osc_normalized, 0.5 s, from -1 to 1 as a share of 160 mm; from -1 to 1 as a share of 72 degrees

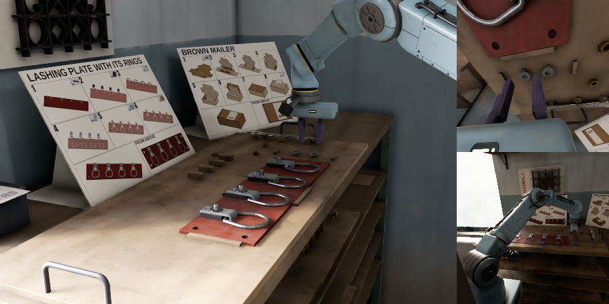R 606 -373 887, -1 -1 -100, 100 2 -1, 32. Base. Camera 256 816 1187, 41 -87 -26, -91 -42 -2

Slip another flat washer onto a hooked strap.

[-0.010, -0.053, -0.033, 0.000, 0.000, -0.016, 0.12, 0.000, 0.000, 0.000]
